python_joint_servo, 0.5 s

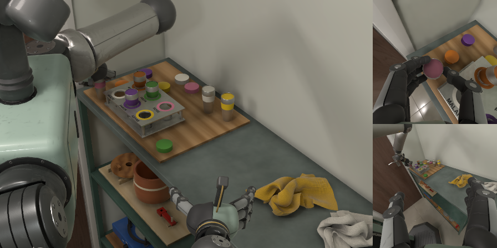R joints 14 40 0 140 -72 10 166, 386 -43 318, 15 94 -30, 97 -19 -13, 126, tips 0 -75 145, 23 74 147, 0 74 147, -23 74 147. L joints 93 39 119 104 31 -43 -47, 151 828 93, 13 71 -70, 99 -17 1, 36, tips 0 24 144, 23 -17 145, 0 -30 147, -23 -23 146. Torso joints 808. Base. Camera 247 -916 1122, 9 81 -58, 99 -12 -2
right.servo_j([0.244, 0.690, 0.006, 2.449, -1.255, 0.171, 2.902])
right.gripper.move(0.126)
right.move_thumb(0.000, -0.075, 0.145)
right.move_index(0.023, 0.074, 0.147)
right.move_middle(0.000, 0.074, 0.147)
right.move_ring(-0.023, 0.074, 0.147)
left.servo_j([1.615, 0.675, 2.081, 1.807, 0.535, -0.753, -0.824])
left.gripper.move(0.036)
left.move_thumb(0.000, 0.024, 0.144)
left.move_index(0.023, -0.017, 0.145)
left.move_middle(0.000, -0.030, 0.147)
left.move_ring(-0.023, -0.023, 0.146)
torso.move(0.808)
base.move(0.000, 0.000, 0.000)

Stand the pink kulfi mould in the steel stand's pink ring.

right.servo_j([0.242, 0.691, 0.009, 2.449, -1.254, 0.174, 2.901])
left.servo_j([1.669, 0.620, 1.917, 1.890, 0.739, -0.752, -0.946])
left.gripper.move(0.021)
left.move_thumb(0.000, 0.018, 0.143)
left.move_index(0.023, -0.021, 0.146)
left.move_middle(0.000, -0.018, 0.144)
left.move_ring(-0.023, -0.020, 0.145)
